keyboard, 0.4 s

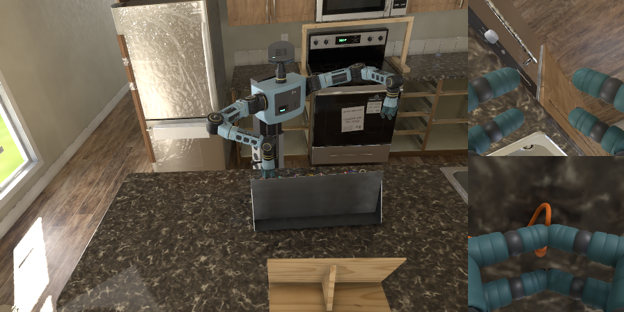R 90 1112 1482, -5 100 0, -14 -1 99, 0, tips 19 -4 109, 19 6 109, -19 5 104, -19 -4 104. L 802 926 1724, -1 100 0, 63 0 78, 35, tips 19 26 110, 19 -26 110, -19 -25 110, -19 26 111. Base. Camera 1146, -5 54 84, 100 8 0

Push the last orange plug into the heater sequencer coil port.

R> f17 L> x1
